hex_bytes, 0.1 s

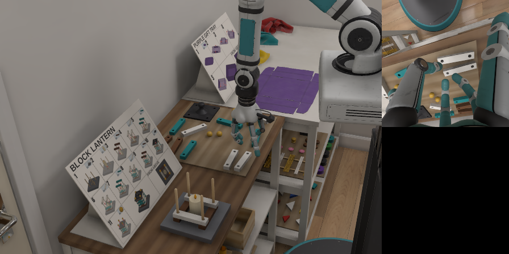R 150 980 1447, 0 100 0, -100 0 8, 31, tips 0 -23 146, 111 -36 131, 13 19 147, -14 19 147, -113 -37 129. Base. Camera 1074, -3 54 84, 100 5 0

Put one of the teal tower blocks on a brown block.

6FA7AB85780A80A887CE1800800800800800800800800800800800800800800800800800800
